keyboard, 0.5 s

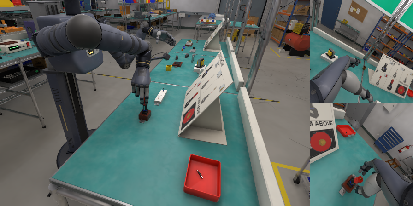R -34 384 673, 0 100 0, -5 0 -100, 38, tips 15 20 124, 24 74 125, 6 74 125, -10 41 66, -21 39 59. L 77 238 1181, 21 40 -89, -98 2 -21, 96, tips 15 12 123, 21 -106 124, 4 -106 125, -13 -107 122, -28 -104 102. Base. Camera 1284, 1 51 86, 100 -3 0

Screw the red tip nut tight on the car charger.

R> a14 r45 s19 k3 q9 l4
